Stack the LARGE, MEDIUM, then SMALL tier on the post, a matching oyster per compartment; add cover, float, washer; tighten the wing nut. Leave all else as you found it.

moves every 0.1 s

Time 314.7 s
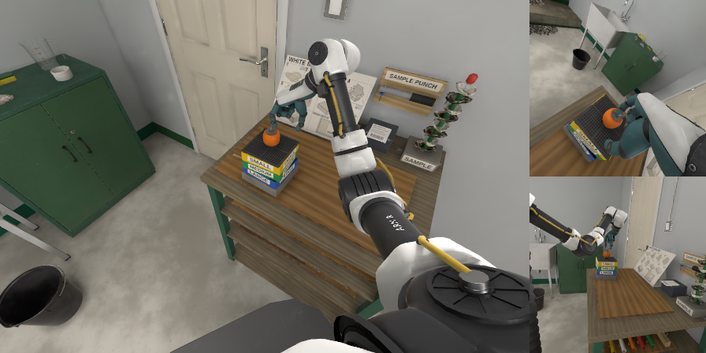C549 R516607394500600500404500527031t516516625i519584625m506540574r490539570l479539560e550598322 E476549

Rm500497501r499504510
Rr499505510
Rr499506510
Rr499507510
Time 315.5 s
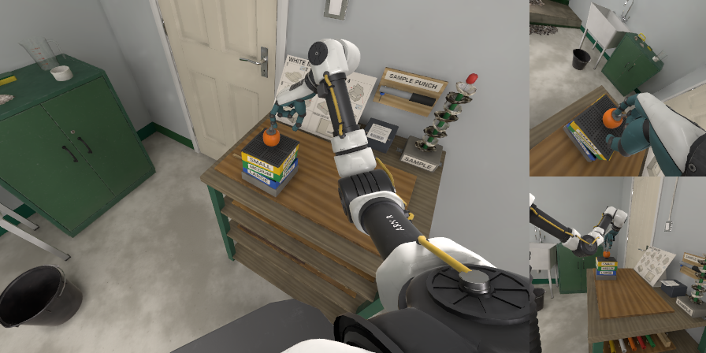C549 R516607394500600500404500527019t517525624i521583625m506535574r488551594l479539560e550598322 E476549

Rr500501505
Rr500502505
Rr500496503
Rr500502505
Rr500503505
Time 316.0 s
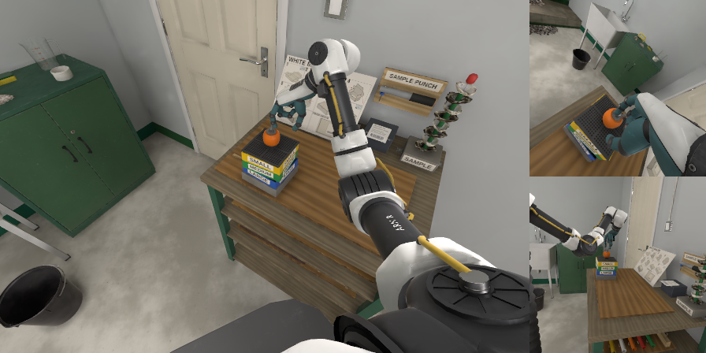C549 R516607394500600500404500527019t517525624i521583625m506535574r488550602l479539560e550598322 E476549

Rr500505506
Rr500504505
Rr500503505
Rr500503505
Rr500503504
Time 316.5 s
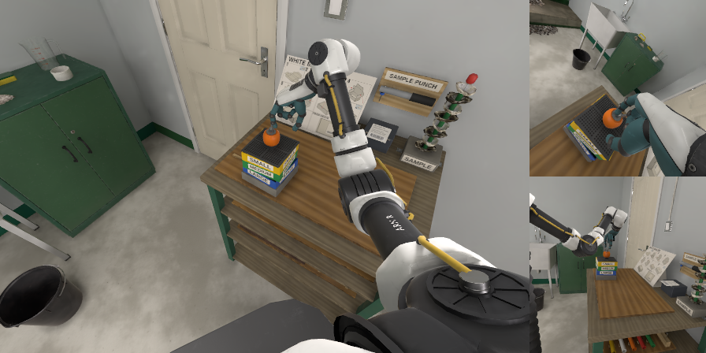C549 R516607394500600500404500527019t517525624i521583625m506535574r488557610l479539560e550598322 E476549

Rr500504504
Rr500504504
Rr500504504
Rr499504504
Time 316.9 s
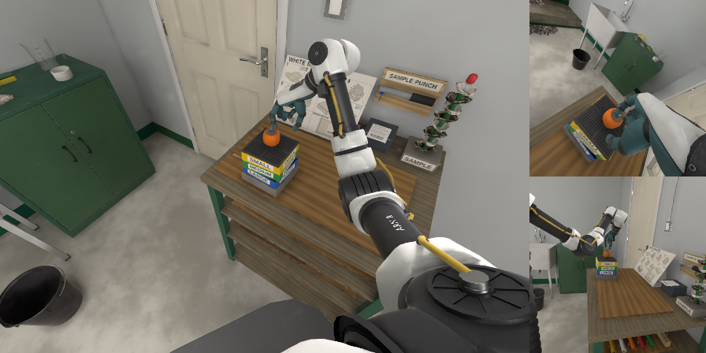C549 R516607394500600500404500527019t517525624i521583625m506535574r488562616l479539560e550598322 E476549

Rr499504504
R499498499r499504503
R495498500499498500500r500503503
R490498502498496501500
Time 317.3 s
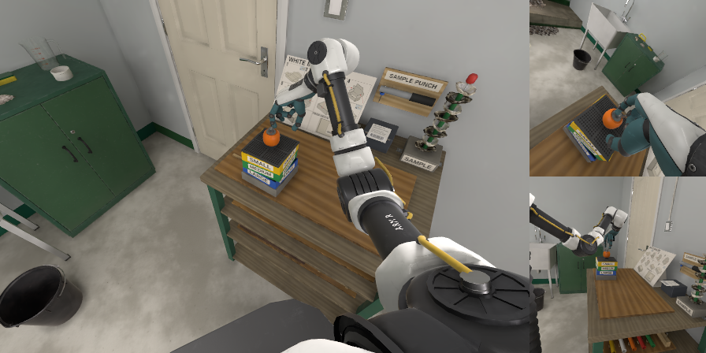C549 R515607394500600499403500526019t517525624i521583625m506535574r487568621l479539560e549597322 E476549

R485498503497494503500r500501501
R482498503497494504500
R481498504497493505500
R481498504496493505500
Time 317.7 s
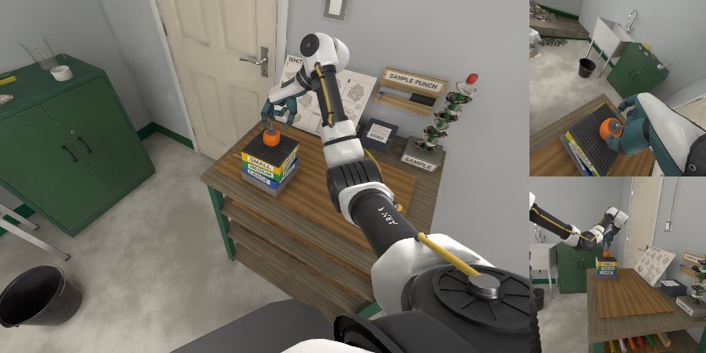C549 R509607396495600494402496518019t517525624i521583625m506535574r487568622l479539560e544594325 E476549

R484498504497494505500
R487498503498495504500
R492502501499497503500
R496507499
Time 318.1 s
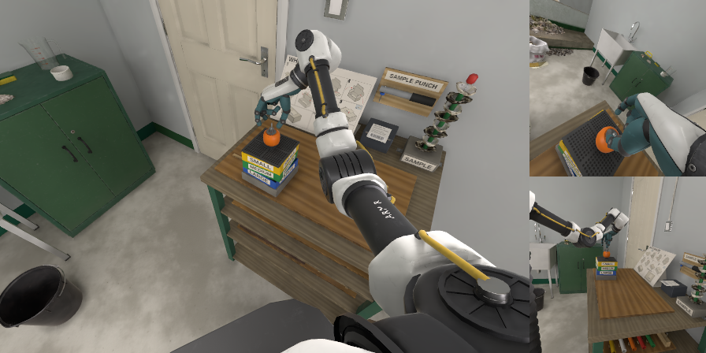C549 R504608397490599491401491512019t517525624i521583625m506535574r487568622l479539560e540589327 E476549

R499511498
R500512498
R500510498
R499507498
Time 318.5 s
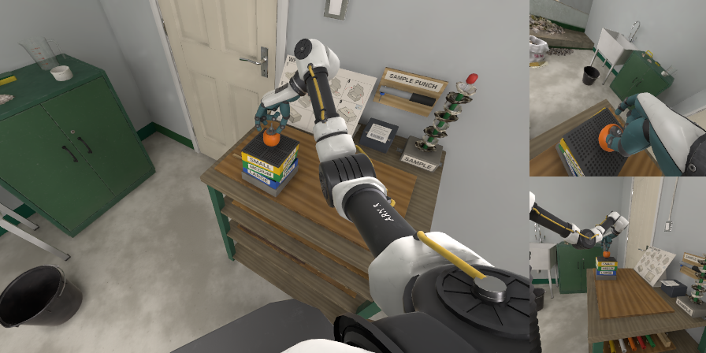C549 R504613397490599491401491512019t517525624i521583625m506535574r487568622l479539560e540591327 E476549

R499503498
hold
hold
hold
Rt500511500r500489499
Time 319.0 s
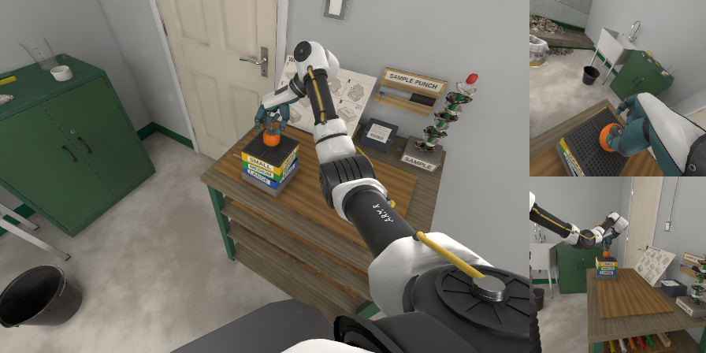C549 R504614397490599491401491512019t517525624i521583625m506535574r487568622l479539560e540592326 E476549

Rt502520498r500487498
Rr501487498
Rr501490497
Rt500509498r501494498
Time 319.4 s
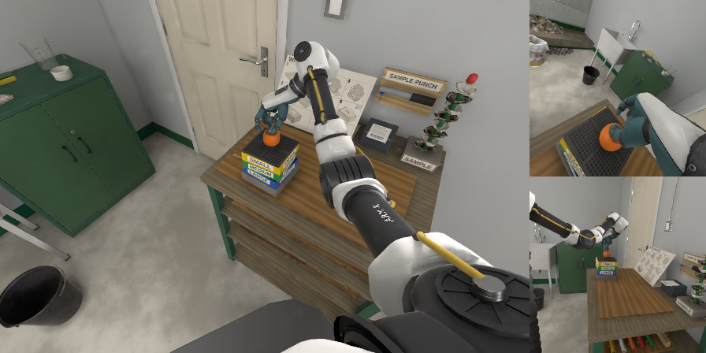C549 R504614397490599491401491512002t519542623i521583625m506535574r488554620l479539560e540592326 E476549

Rt500511497r501492497
Rt499513495r501491496
Rt499512494r501491495
Rt498508495r501494496
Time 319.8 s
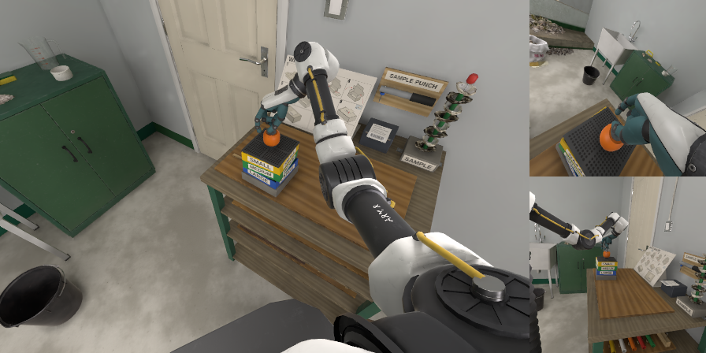C549 R504614397490599491401491512000t518552619i521583625m506536574r489546617l479539560e540592326 E476549

Rt497503497r500498498
Rt496496500r500503500
hold
Rt496491505r500505503
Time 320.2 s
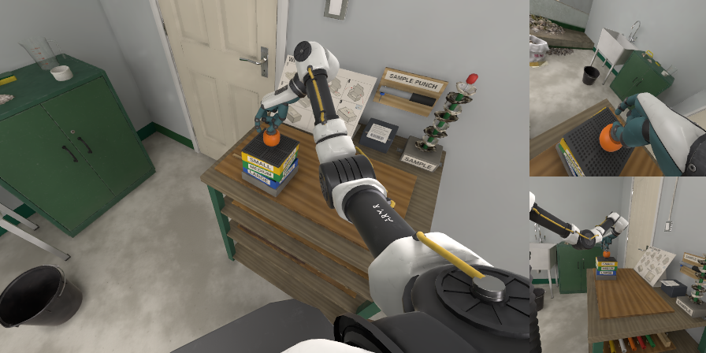C549 R504613397490599491401491512000t516550619i521583625m506535574r489548616l479539560e540592326 E476549

R499498499500504498500t496491505r500503502
R497499499499510494500t498496503
R495499499498519493500t500501500
R495499499498526494500t500504498
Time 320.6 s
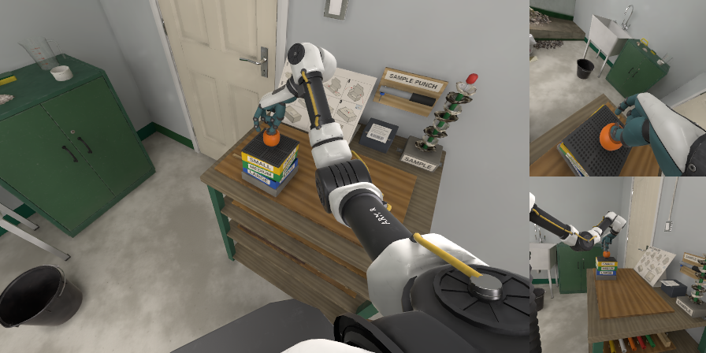C549 R504613397495599490404498528001t514543623i521583625m506535574r489550618l479539560e538594325 E476549

R496499499499531496500t501506497
R496499499500533498500t502508496r499499501
R496499500500533500500t501507497
R496498501500534500500t501508497
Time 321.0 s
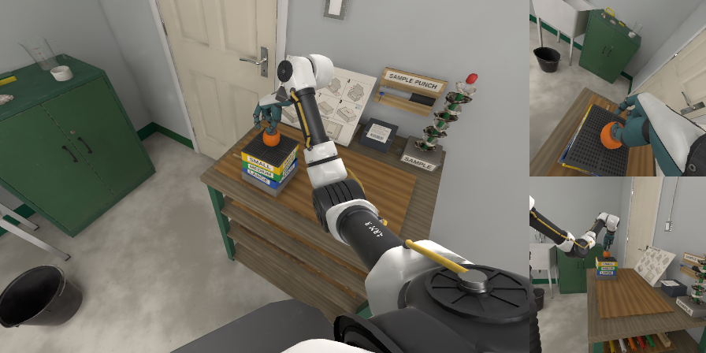C549 R503614398493599492425500566000t515547621i521583625m506535574r488550619l479539560e537602319 E476549

R496498502500534500500t501508497r500499499
R496498502500533500500r501499498
R496498502500533500500
R497498502500533500500t501506498r501499498
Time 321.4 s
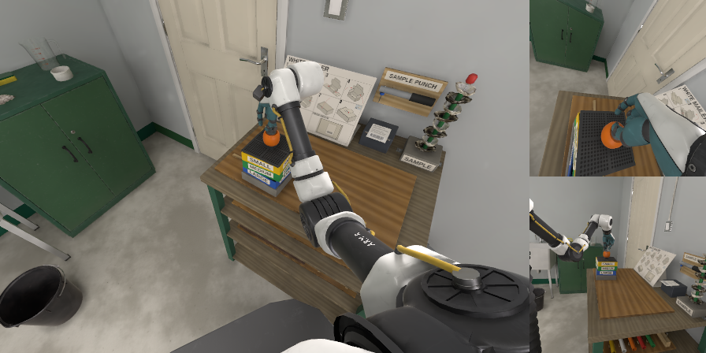C549 R502614399490599495460500592000t516547621i521583625m506535574r488550618l479539560e531608315 E476549

R497498503501534499500
R498498503501534499500t501505498r501498499
R498498503500534499500t501505498r501497500
R499498503500534499500r500497501
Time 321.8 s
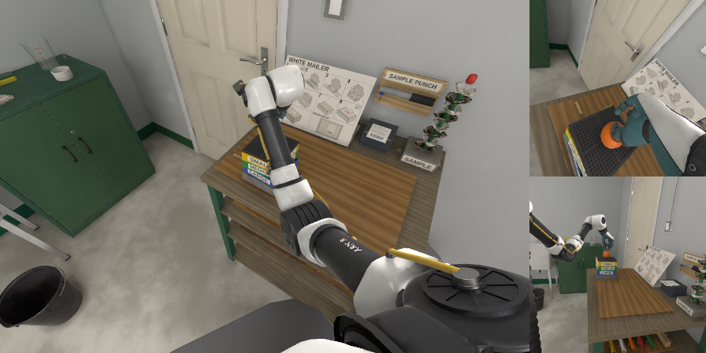C549 R501614401489599500504500600000t516546622i521583625m506535574r489551619l479539560e521609311 E476549

R499498503500533499500r499495500
R499499503500533499500
R500499502500534500500
R501499502500534500500
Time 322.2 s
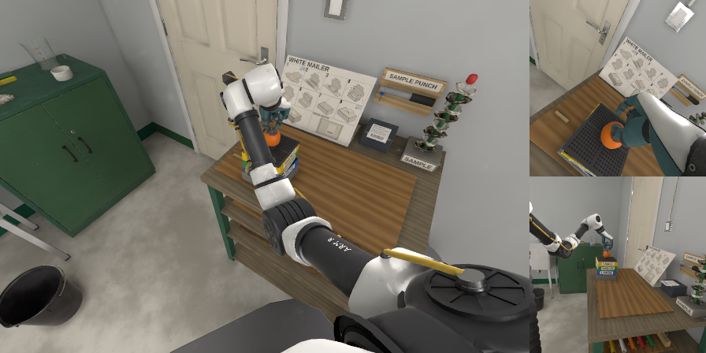C549 R502613402490599505546500589000t516545622i521583625m506535574r487550620l479539560e512607310 E476549

R501500502500534500500
R501500502499534499500
R502500501499534499500
R502501501500534500500t499502499r502499497
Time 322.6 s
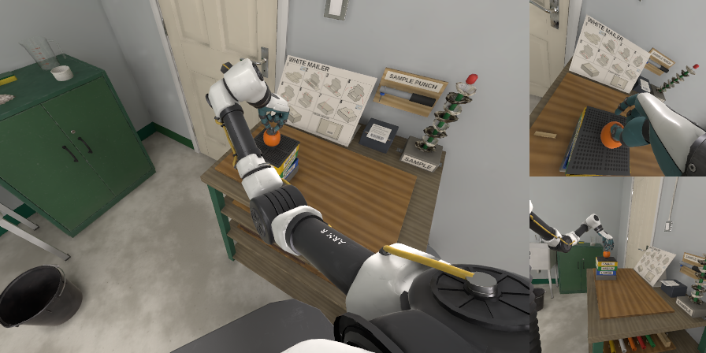C549 R503613403494599509579500561001t516543623i521583625m506535574r487551620l479539560e506600313 E476549

R502501500500534499500t499504499r502500497
R502502500501534497500t499507498r503499497
R503502500501534497500t500511496r502494495
R504502500500534498500t501516494r501487494
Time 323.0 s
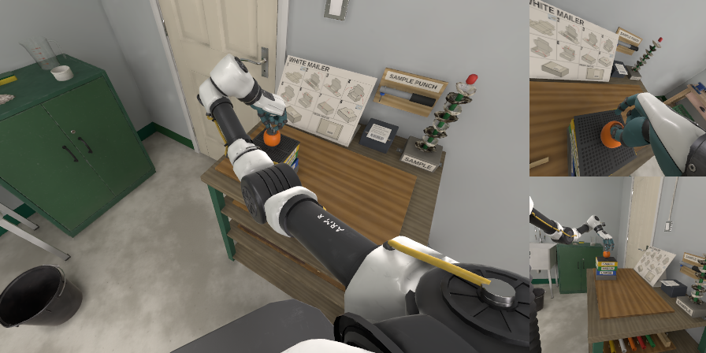C549 R504614404501599512598497521002t515542623i521583625m506535574r490556619l479539560e503590318 E476549

R505502499499531502500t502521491r499486494
R505502499499526505500
R504502498499518506500t498504498r499491499
R503501497499510504500r500490499
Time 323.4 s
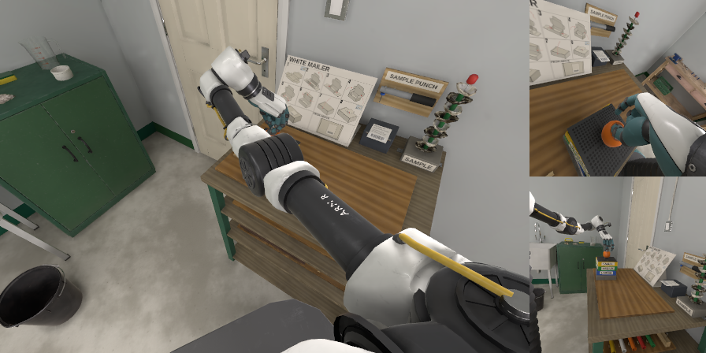C549 R505614404499599511600502492001t515543623i521583625m506535574r487553619l479539560e502576324 E476549

Rt498504498
R500502497t500509496r502489496
Rt501515494r504489494
Rt502520491r504490493
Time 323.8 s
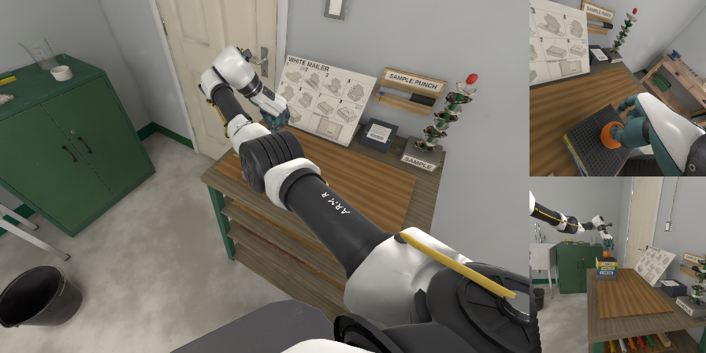C549 R505614404499599511599502490003t515541623i521583625m506535574r488551620l479539560e502575324 E476549

R498502497500498500500
R499500498500497499500
R499499499500495498500t497504499r498497498
R499498499499495498500r498496497
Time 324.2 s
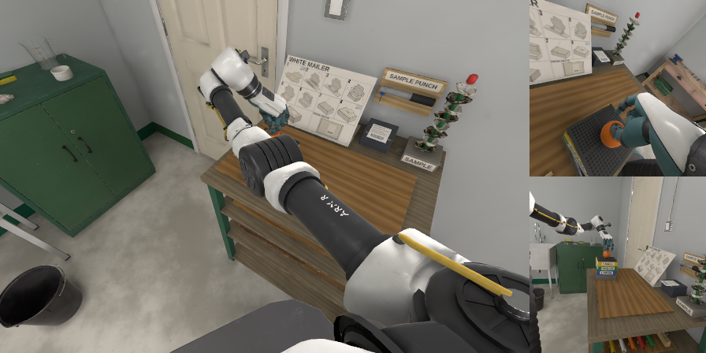C549 R505614404500599511600501495001t515543623i521583625m506535574r488552619l479539560e502577324 E476549

Rr499495496
Rr500493495
Rr501492495
Rr502490495
hold
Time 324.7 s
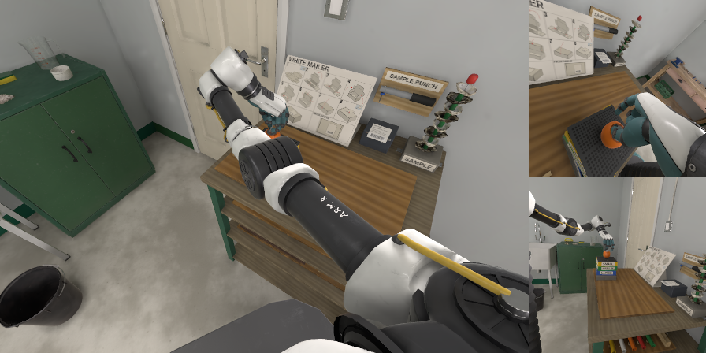C549 R505614404500599510600500497002t514542623i521583625m506535574r486551618l479539560e502578323 E476549

Rt496483500r499510501
Rt497483499r500508499
Rt498483498r501509499
Rt498487499r500512501
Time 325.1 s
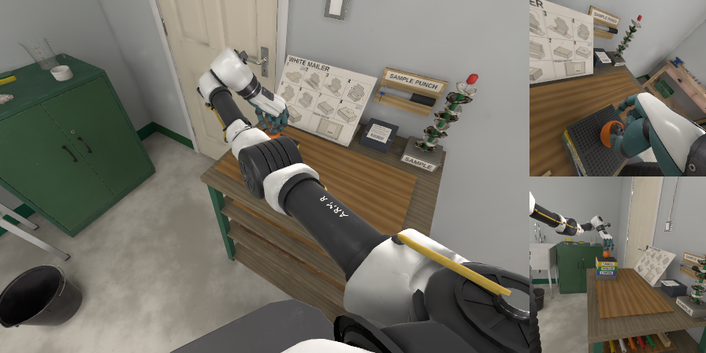C549 R505614404500599510600500497017t511527622i521583625m506535574r487558617l479539560e502578323 E476549

Rt499496501r500510503
Rt499501502r500507504
hold
Rt500503501
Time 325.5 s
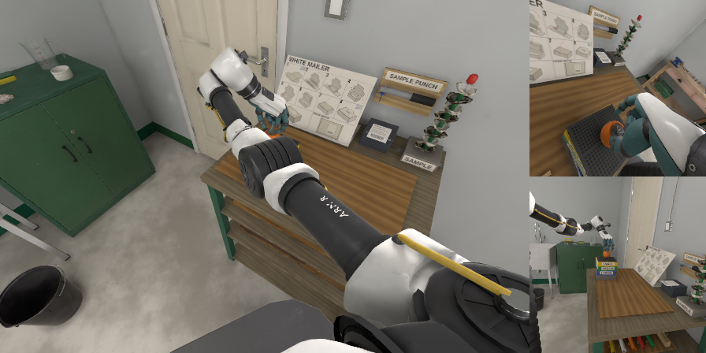C549 R505614404500599510600500497019t510525624i521583625m506535574r487568621l479539560e502578323 E476549

hold
Rt500501500
hold
Rr501500500
hold
R500497498
R500492498
R500487498
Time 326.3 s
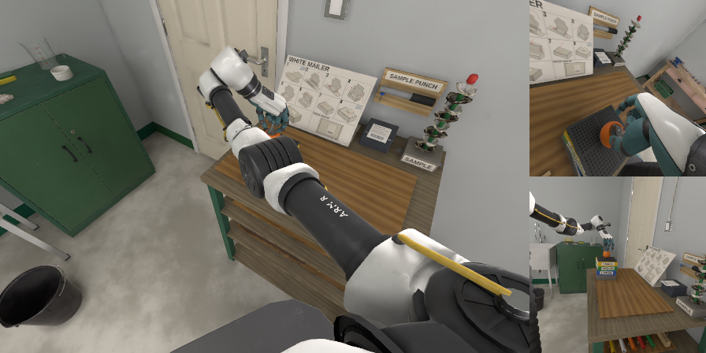C549 R505612404500599510600500497018t511526624i521583625m506535574r488568621l479539560e502578323 E476549

R499482498
R499481498
R499486498
hold
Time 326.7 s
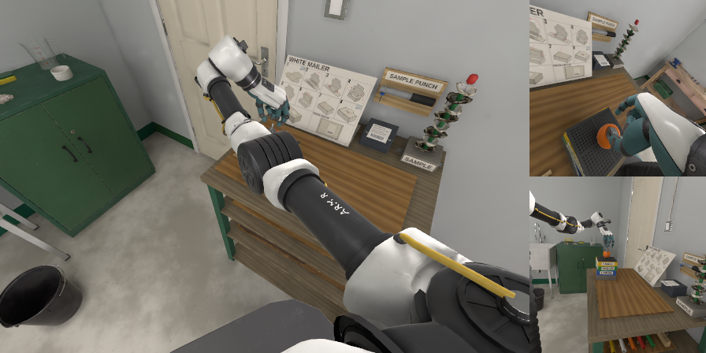C549 R505607404500599510600500497018t511526624i521583625m506535574r488568621l479539560e502575324 E476549

R500498498
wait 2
R498498498501492497500
R497498498501482495500
R496499498500472498500
